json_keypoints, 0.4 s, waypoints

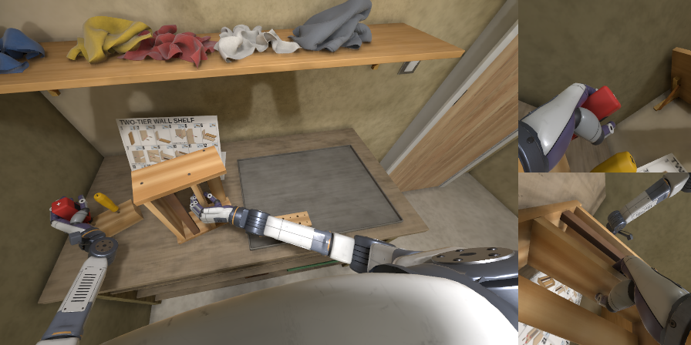R 494 99 167, 93 37 0, -37 93 0, 16, tips 15 30 124, 21 61 126, 4 61 126, -12 62 122, -28 64 109. L 579 516 185, 99 1 13, 3 -99 -11, 25, tips 18 -26 122, 22 -71 124, 8 -61 122, -15 -57 116, -30 -75 110. Base. Head -14 52. Camera 123 -18 737, 60 -15 -79, -24 -97 0
{"right": {"points": [382.6, 54.8, 166.3, 500.7, 82.7, 166.5, 487.4, 115.9, 166.6], "thumb": [15.0, 30.0, 124.2], "index": [20.7, 60.9, 125.9], "middle": [4.0, 60.7, 126.2], "ring": [-12.5, 62.0, 121.7], "little": [-27.5, 63.6, 109.1]}, "left": {"points": [459.7, 515.3, 169.0, 579.2, 494.1, 182.5, 578.0, 538.9, 187.5], "thumb": [18.1, -26.0, 121.9], "index": [21.9, -71.3, 124.3], "middle": [7.8, -60.7, 122.0], "ring": [-14.9, -57.0, 116.1], "little": [-29.5, -75.4, 110.4]}, "base": [0.0, 0.0, 0.000], "head": [-0.243, 0.908]}

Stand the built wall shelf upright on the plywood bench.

{"right": {"points": [383.0, 54.1, 165.4, 498.2, 89.2, 165.5, 490.8, 107.8, 165.6], "thumb": [16.9, 54.1, 116.5], "index": [19.8, 45.6, 121.1], "middle": [4.0, 52.1, 123.1], "ring": [-12.6, 56.1, 120.2], "little": [-26.8, 59.6, 109.3]}, "left": {"points": [459.5, 515.0, 168.7, 579.6, 471.5, 179.2, 577.4, 560.9, 189.1], "thumb": [15.1, -4.0, 123.9], "index": [21.0, -89.3, 125.3], "middle": [5.2, -88.6, 125.3], "ring": [-13.3, -89.4, 122.0], "little": [-26.9, -89.4, 108.7]}, "base": [0.0, 0.1, -0.001], "head": [-0.241, 0.908]}
